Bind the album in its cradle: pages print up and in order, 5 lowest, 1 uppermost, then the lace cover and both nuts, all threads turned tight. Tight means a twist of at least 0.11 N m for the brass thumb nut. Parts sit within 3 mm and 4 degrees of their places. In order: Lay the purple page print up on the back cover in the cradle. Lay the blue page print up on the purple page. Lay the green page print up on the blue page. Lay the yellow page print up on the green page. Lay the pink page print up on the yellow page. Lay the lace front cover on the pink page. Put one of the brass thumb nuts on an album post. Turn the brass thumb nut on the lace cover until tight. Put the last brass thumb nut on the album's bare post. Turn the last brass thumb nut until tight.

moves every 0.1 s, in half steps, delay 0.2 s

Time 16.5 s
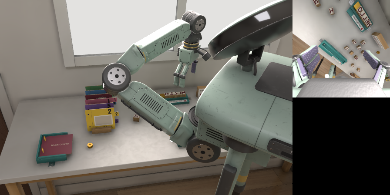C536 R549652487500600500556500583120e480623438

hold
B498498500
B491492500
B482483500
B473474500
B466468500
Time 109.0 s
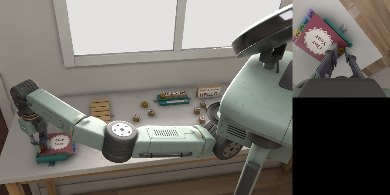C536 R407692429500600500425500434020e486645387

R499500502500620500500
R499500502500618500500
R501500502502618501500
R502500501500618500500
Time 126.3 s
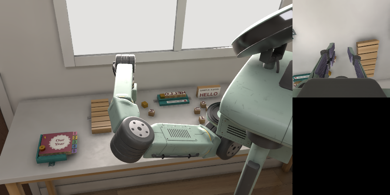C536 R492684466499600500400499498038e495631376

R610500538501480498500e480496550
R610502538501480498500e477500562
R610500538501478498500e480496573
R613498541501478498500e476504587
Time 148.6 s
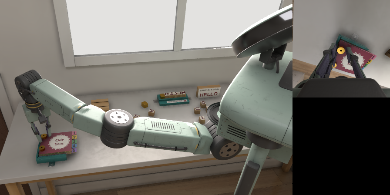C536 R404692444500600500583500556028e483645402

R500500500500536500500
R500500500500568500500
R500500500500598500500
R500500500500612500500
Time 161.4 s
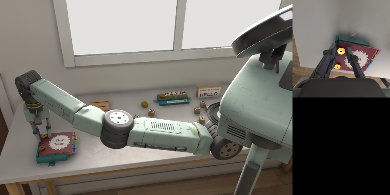C536 R404692444500600500586500551028e483646402

hold
R500500500500516500472
R500500500500536500500
R500500500500570500500
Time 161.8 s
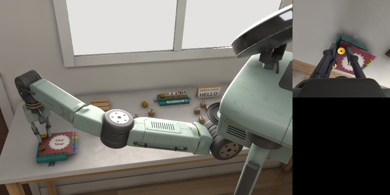C536 R404692444500600500584500555028e483646402

R500500500500598500500
R500500500500614500500
R500500500500618500500
R500500500500620500500
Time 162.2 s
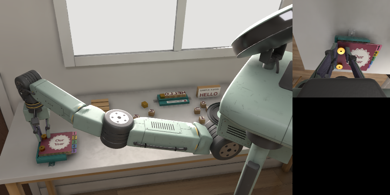C536 R404692444500600500600500505020e483646402

R500500500500618500500
R500500500502618501500
R500500500502618501500
R500500500500618500500
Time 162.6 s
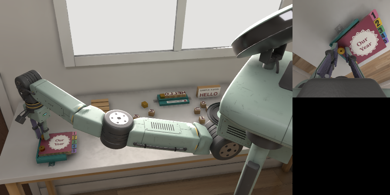C536 R405692444500600500571500430020e483646402

R499500502500616500500
R499500502502618501500
R500500500502618501500
R500500500500616500500
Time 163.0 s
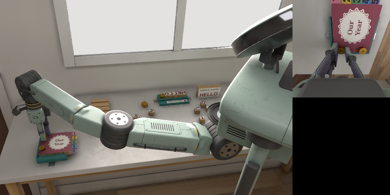C536 R404692444500600500496500400020e483647402

R500500500500618500500
R500500500501616498500
R500500500502618499500
R500500500502618501500
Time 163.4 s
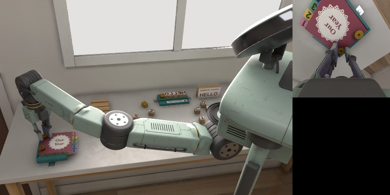C536 R404692444500600500424500435020e482647402

R500500500502618501500
R500500500500616500500
R500500500500618500500
R500500500500618500500
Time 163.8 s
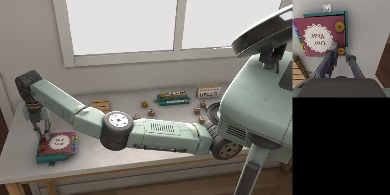C536 R404692445500600500401500511020e482648402

R500500500500616500500
R502500501500618500500
R502500499500618500500
R501500498500618500500
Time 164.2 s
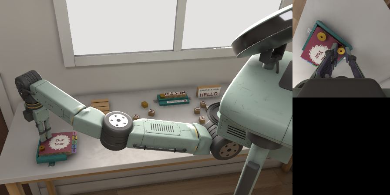C536 R404692445500600500441500581020e482648402

R501500498500610500500
R500500500500570500500
R500500500500530500500
hold
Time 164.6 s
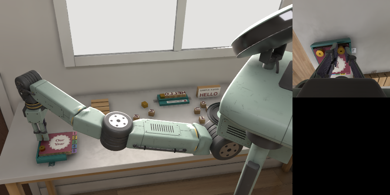C536 R405692445500600500515500599020e482648402

hold
R500500500500482500510
R500500500500462500508
R500500500500432500500
